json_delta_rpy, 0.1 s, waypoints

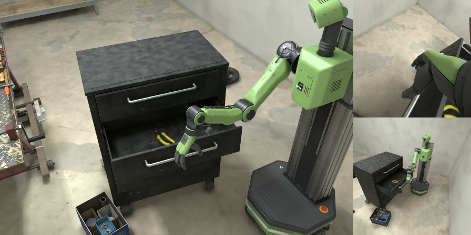R 654 -61 125, -29 7 -95, 95 11 -28, 82, tips 15 -2 124, 21 95 125, 4 95 126, -12 96 122. Camera 1138 836 1200, -33 -70 -63, -90 44 -3

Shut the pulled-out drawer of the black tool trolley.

{"arm": {"position": {"x": -5.3, "y": -2.3, "z": -17.0}, "rotation": {"roll": 0.2, "pitch": 1.5, "yaw": -0.9}, "grip": 0.86, "thumb": {"thumb_x": 0.1, "thumb_y": 0.1, "thumb_z": 0.0}, "index": {"index_x": 0.0, "index_y": 0.2, "index_z": 0.0}, "middle": {"middle_x": 0.0, "middle_y": 0.2, "middle_z": 0.0}, "ring": {"ring_x": 0.0, "ring_y": 0.2, "ring_z": 0.0}}}
